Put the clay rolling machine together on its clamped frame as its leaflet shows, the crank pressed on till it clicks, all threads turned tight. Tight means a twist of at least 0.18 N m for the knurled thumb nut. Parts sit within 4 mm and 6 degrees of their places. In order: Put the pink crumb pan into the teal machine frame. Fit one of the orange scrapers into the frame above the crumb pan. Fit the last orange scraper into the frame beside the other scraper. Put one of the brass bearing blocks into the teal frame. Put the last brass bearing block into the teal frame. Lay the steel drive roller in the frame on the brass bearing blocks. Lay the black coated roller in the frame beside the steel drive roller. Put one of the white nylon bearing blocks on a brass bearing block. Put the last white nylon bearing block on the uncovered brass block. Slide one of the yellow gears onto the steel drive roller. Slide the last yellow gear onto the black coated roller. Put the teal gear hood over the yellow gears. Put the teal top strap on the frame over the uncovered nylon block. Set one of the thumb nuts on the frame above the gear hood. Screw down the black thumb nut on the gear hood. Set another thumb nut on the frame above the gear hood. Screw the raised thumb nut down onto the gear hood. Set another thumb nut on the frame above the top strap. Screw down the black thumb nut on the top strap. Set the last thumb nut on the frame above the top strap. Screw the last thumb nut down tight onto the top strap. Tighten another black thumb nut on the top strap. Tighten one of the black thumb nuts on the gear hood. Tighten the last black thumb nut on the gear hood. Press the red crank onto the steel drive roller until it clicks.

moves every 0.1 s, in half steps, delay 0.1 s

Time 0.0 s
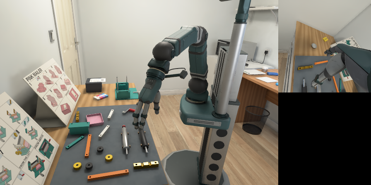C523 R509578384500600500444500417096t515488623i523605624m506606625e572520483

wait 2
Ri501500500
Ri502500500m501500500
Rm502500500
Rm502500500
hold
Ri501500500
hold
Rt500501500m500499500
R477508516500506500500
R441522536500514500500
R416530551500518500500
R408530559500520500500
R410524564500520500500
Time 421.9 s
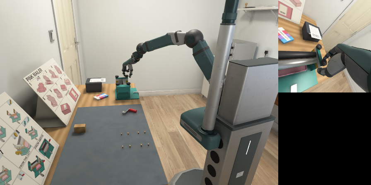C523 R481599569499600501421499561022t515525624i515579626m506544574e574525501

R512502530i501487499
R477500527i501490499
R449502516500496500500i500498500
R438500500500494500500i499501500
R445500481500492500500
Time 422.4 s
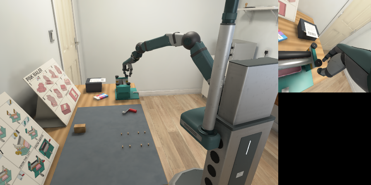C523 R478599574500600500422500562017t514524624i516567625m506544574e572528505

R461500471502492501500
R488500470t508512500i500501500
R519500474t506515499
R551498486499504502500t503508499
R565498502500508500500t500501500
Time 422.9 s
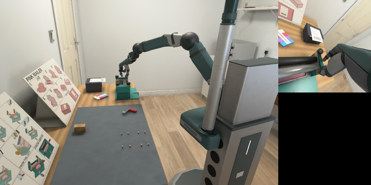C523 R477599568500600500419500559015t517527624i515569625m506544574e572527502

R558500518500508500500t499498500
R544502529498508499500i500493499
R514502531t499498500i500486498
R477500527i500490499
R449502516500496500500i500498500
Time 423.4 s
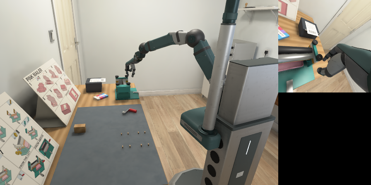C523 R484599573500600500423500564016t516525624i515569625m506544574e576525502

R438500500500492500500
R444500483500492500500i500502500
R460500472502492501500
R488500468t507513499i500501500
R521500474t505515499
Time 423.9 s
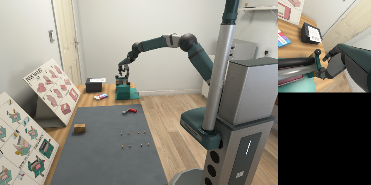C523 R472599570500600500419500558021t515520625i515569625m506544574e568530504

R551498486500504500500
R564498501500508500500t500501500
R556500517500510500500t499498500
R544502529498508499500i500493499
R515502534i500486499
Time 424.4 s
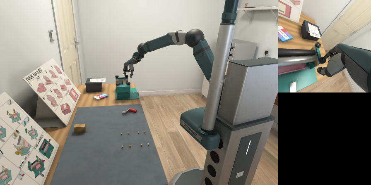C523 R484599570499600501422499562021t516526624i515579626m506544574e576524501

R479500526i500489499
R449502514500496500500i500498500
R438500500500492500500i500501500
R444500483500492500500
R458500472500492500500t503504500
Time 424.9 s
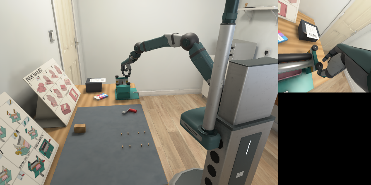C523 R476599574501600500420500561024t510517624i515568625m506544574e570529506

R488502470t507512500
R521502474501500503500t506515499
R552498487501504503500t503508499
R565496502500508500500t500501500
R556500517500508500500
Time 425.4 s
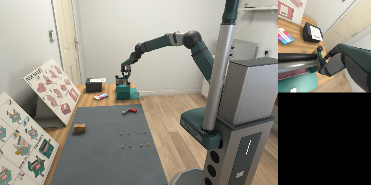C523 R480599568499600501420499560017t517527624i516576626m506544574e574525501

R542502528498508499500t498497500
R510502527t499498500i500487499
R474502519t499497500
R463502503501496498500i500500499
R473498487500494500500i500502500
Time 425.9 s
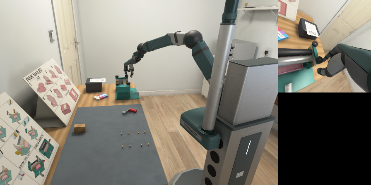C523 R481600573500600500422500562017t515523624i515568625m506544574e573527504

R486498487i500503500
R496500494500498500500
R500500500
hold
hold
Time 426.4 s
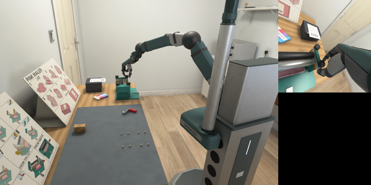C523 R479599571500600500421500561020t515523624i515571625m506544574e572527504

R484500486500498500500t500501500
R477498474499496502500t501507499i501494499m500500499
R507498481t500502500i500498500m500500501
R547498498500504500500t501509498i501492498m500500499
R557498516500508500500t499498501i499501501m500500501
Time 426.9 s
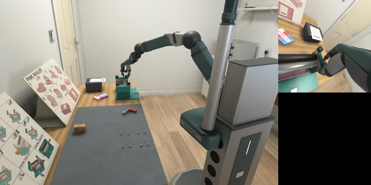C523 R479599568500600500420500560015t516526624i516569625m506543574e572527502

R542502528498508499500
R514502531t499495501i499487499
R479500526i501489499
R449502514500496500500i500497500
R438502500500494500500i500501500
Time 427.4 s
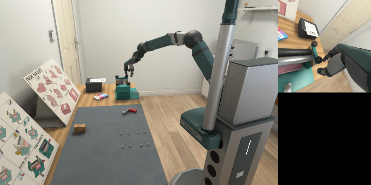C523 R479599574500600500422500563016t515524625i515567625m506543574e572528505

R446500484500492500500
R458500472502492501500t504506500
R488500470t507513499
R521500474t505515498
R552498487499504502500t502505499
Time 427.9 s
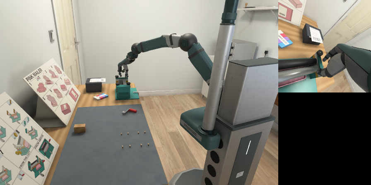C523 R473600569500600500419500559018t515523625i515569625m506544575e568530504

R565498502500508500500t499500500
R556500517500508500500
R542502528498508499500
R512502530t500499500i500486498
R477500520500500500500t500503500i500498499
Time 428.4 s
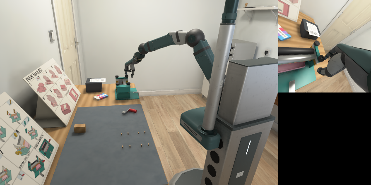C523 R485599571499600500423500563018t515525624i515574626m506544575e576524502

R463500503501496498500t500497500i500499500
R472500489500494500500i500502500
R486498487i500499500
R494500493
hold
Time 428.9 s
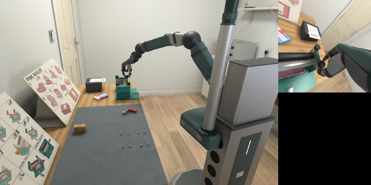C523 R478599571500600500421500561020t515522624i515572625m506544575e572527504

hold
R500474500
R500450500
R502438501
R502444501
R500466500
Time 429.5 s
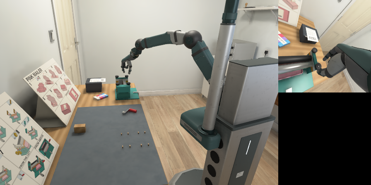C523 R478590571499600500421499561020t515522624i515572625m506544575e573526502

R500486500
hold
hold
hold
Rt500496501i500505501m500500504
Rt500486502i502513502m499505522
